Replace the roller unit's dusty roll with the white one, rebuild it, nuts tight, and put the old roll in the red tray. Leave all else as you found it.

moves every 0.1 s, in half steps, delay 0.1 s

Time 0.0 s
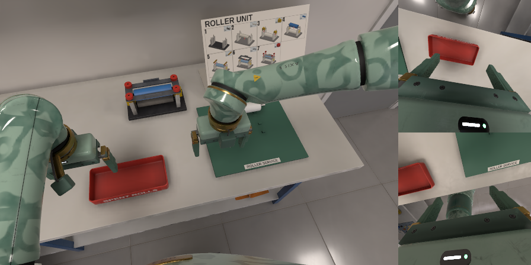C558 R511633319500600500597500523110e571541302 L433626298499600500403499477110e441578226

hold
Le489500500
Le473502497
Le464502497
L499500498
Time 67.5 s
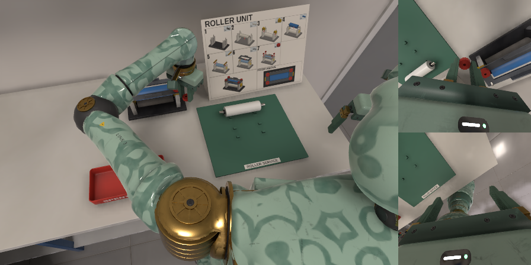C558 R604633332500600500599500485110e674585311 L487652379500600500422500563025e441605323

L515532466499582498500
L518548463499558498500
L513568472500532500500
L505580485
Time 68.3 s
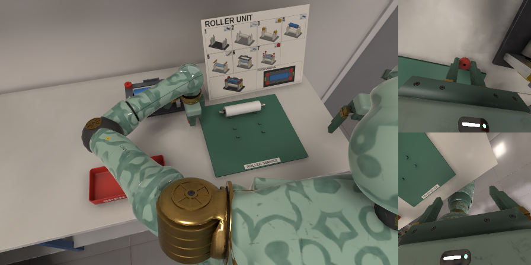C558 R604633332500600500599500485110e674585311 L491675370500600499477501597025e441619319

L499514498
hold
L500500500
hold
hold
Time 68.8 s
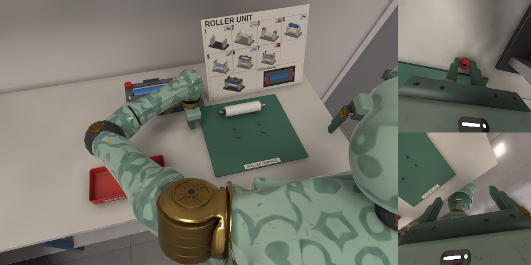C558 R604633332500600500599500485110e674584311 L491680370500600500477500597025e441621318

hold
L499498498500500500510
hold
hold
L502500499
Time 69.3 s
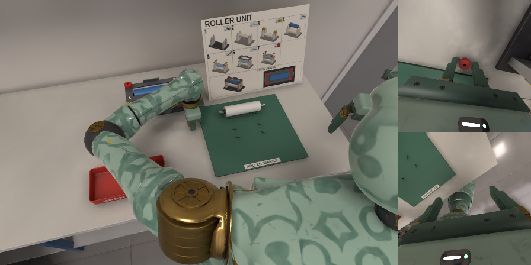C558 R604633332500600500599500485110e674585311 L491679370500600500477500597035e441621318

L502492499
L500476500
L490458502502504499500
L475446503500510500500
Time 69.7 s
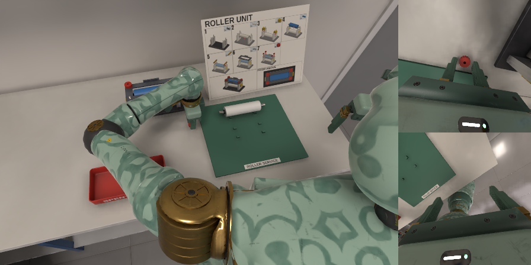C558 R604633332500600500599500485110e674585311 L491676370500600500477500597035e441620318

L455440506500530500500
L437438509499562498500
L421434511499584498500
L408430516500592500500
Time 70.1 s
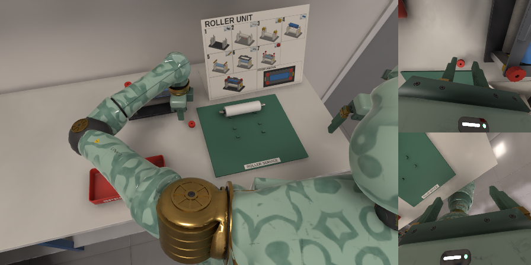C558 R604633332500600500599500485110e674585311 L479663372501600500510500599035e436614315

L402432523500594500500
L401436532500598500500
L404444541500600500500
L404452552503602501500
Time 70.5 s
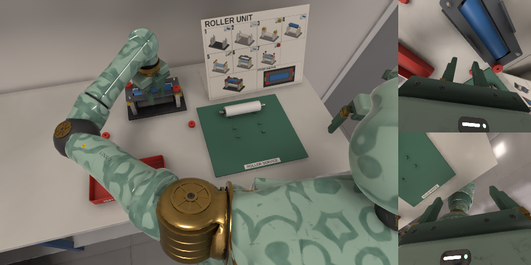C558 R604633331500600500599500485110e674585311 L456647379501600499580500560035e432608313

L414464554503598501500
L423472555501594502500
L438482550501584502500
L453494539501574502500
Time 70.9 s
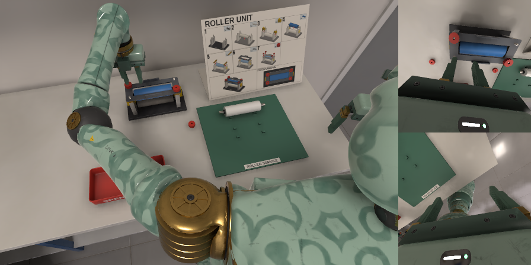C558 R604633332500600501599500485110e674585311 L440641389501600499600499502035e437608319

L465508531503552503500
L471522526503524503500
L479530519
L490530508
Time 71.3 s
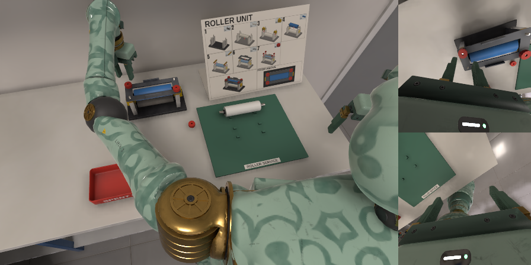C558 R604633332500600500599500485110e674584311 L433644395501600499596499471035e445608326

L499522503
L500512500501500502500
hold
hold
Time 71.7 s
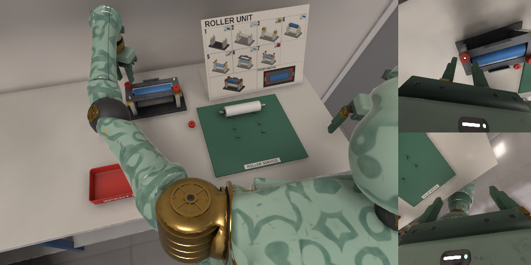C558 R604633332500600500599500485110e674584311 L432648396500600500596500471035e446609327

hold
hold
L499508498
L499520498
L502524499
